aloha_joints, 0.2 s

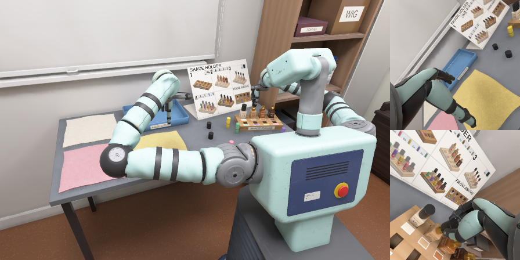R joints 91 51 -54 90 85 -106 96, 669 -151 135, 0 -3 -100, 99 -14 0, 18, tips 13 21 104, 18 52 105, 3 52 105. L joints 7 95 41 125 119 -101 71, 451 364 231, 0 0 -100, -100 0 0, 81, tips 13 10 103, 18 -89 104, 3 -89 105. Torso joints 119. Base. Camera -341 476 707, 79 -23 -56, -25 -97 4
[0.122, 1.663, 0.723, 2.182, 2.077, -1.756, 1.245, 1.00, 0.013, 0.010, 0.103, 0.018, -0.089, 0.104, 0.003, -0.089, 0.105, 1.596, 0.886, -0.942, 1.578, 1.488, -1.853, 1.673, 0.23, 0.013, 0.021, 0.104, 0.018, 0.052, 0.105, 0.003, 0.052, 0.105, 0.119, 0.000, 0.000, 0.000]

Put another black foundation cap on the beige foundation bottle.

[0.122, 1.663, 0.723, 2.182, 2.077, -1.757, 1.245, 1.00, 0.013, 0.010, 0.103, 0.018, -0.089, 0.104, 0.003, -0.089, 0.105, 1.585, 0.885, -0.945, 1.583, 1.476, -1.843, 1.674, 0.05, 0.014, 0.034, 0.101, 0.018, 0.045, 0.102, 0.004, 0.048, 0.104, 0.119, 0.000, 0.000, 0.000]
